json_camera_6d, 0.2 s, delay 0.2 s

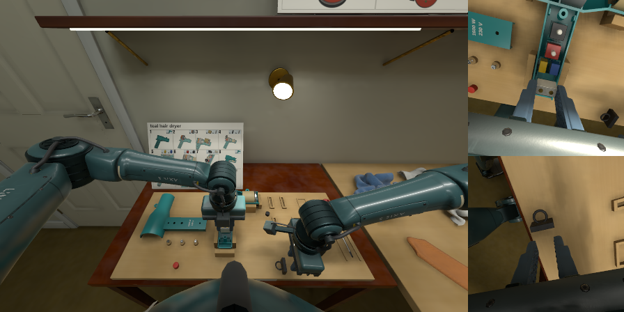R 166 289 433, 0 79 61, 6 -61 79, 24. L -27 213 474, -1 79 61, 100 1 0, 27. Base. Head 0 38. Camera 1289, 0 -79 -61
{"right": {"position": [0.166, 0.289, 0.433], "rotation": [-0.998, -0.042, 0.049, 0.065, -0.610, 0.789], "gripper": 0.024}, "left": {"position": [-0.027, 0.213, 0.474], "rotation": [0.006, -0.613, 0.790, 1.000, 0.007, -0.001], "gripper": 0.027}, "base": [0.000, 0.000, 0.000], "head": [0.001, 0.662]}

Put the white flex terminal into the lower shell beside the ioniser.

{"right": {"position": [0.166, 0.293, 0.436], "rotation": [-0.998, -0.044, 0.054, 0.070, -0.610, 0.789], "gripper": 0.024}, "left": {"position": [-0.028, 0.217, 0.476], "rotation": [0.003, -0.614, 0.790, 1.000, 0.005, 0.000], "gripper": 0.000}, "base": [0.000, 0.000, 0.000], "head": [0.002, 0.662]}
